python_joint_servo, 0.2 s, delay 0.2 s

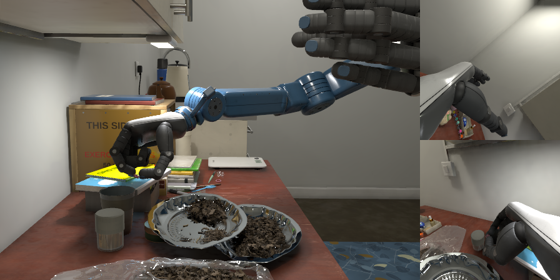R joints 60 16 -65 65 51 -30 50, 968 87 127, 13 61 -78, 97 8 23, 0, tips 24 51 155, 26 78 157, 9 63 94, -14 59 84, -31 58 76. L joints 2 17 8 138 -24 -56 115, 686 440 410, 99 -14 1, -14 -99 -10, 136, tips 21 15 175, 30 -148 177, 6 -149 178, -18 -150 173, -40 -147 146. Torso joints 332. Camera 808 940 352, 0 -99 -16, -100 0 1
right.servo_j([1.049, 0.286, -1.141, 1.128, 0.883, -0.516, 0.878])
right.gripper.move(0.000)
right.move_thumb(0.024, 0.051, 0.155)
right.move_index(0.026, 0.078, 0.157)
right.move_middle(0.009, 0.063, 0.094)
right.move_ring(-0.014, 0.059, 0.084)
right.move_little(-0.031, 0.058, 0.076)
left.servo_j([0.039, 0.288, 0.147, 2.401, -0.426, -0.976, 2.015])
left.gripper.move(0.136)
left.move_thumb(0.021, 0.015, 0.175)
left.move_index(0.030, -0.148, 0.177)
left.move_middle(0.006, -0.149, 0.178)
left.move_ring(-0.018, -0.150, 0.173)
left.move_little(-0.040, -0.147, 0.146)
torso.move(0.332)

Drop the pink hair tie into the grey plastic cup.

right.servo_j([1.089, 0.235, -1.171, 0.947, 1.073, -0.420, 0.699])
right.move_thumb(0.025, 0.056, 0.153)
right.move_index(0.026, 0.074, 0.155)
right.move_middle(0.009, 0.063, 0.092)
right.move_ring(-0.014, 0.060, 0.082)
right.move_little(-0.030, 0.059, 0.075)
left.servo_j([0.038, 0.289, 0.148, 2.401, -0.425, -0.975, 2.015])
